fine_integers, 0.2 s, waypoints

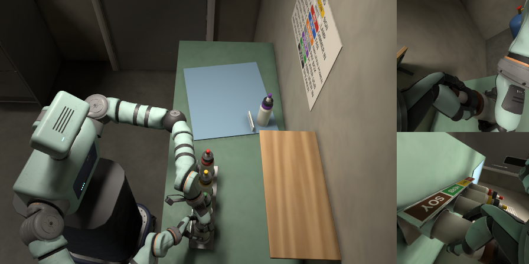R 562 -80 96, 84 10 -53, -12 99 0, 50, tips 13 7 105, 17 70 106, 3 69 105. L 564 -83 177, -1 1 -100, -78 63 1, 36, tips 13 -15 104, 20 -63 105, 5 -64 105. Base. Camera 621 -439 1306, -11 54 -83, 98 20 0
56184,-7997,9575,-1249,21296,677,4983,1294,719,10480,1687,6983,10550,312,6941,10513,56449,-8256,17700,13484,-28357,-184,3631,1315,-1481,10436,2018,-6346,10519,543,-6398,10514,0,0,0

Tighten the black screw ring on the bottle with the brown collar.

56166,-8034,9563,-1260,21293,672,3534,1506,4468,9550,1670,4677,10121,363,5547,10194,56664,-8196,17599,530,-31355,-37,2210,1442,-4036,9714,1818,-4986,10220,532,-5025,10112,-58,-56,2
